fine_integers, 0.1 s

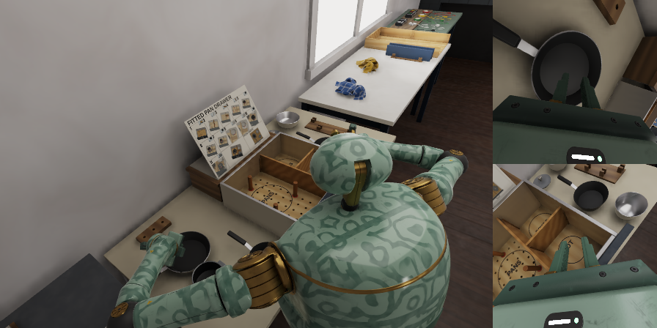R 551 -383 948, 70 -19 -68, -26 -97 0, 26. L 520 384 810, 50 -21 -84, 56 -66 50, 24. Base. Camera -247 376 1768, 72 -29 -63, -43 -90 -8
55085,-38296,94830,27663,-3666,11958,2558,51979,38380,80957,24829,10056,5664,2388,0,0,0

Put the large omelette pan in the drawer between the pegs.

55093,-38324,94815,27662,-3666,11958,2558,50667,39681,80854,24827,10052,5663,2388,2,18,0
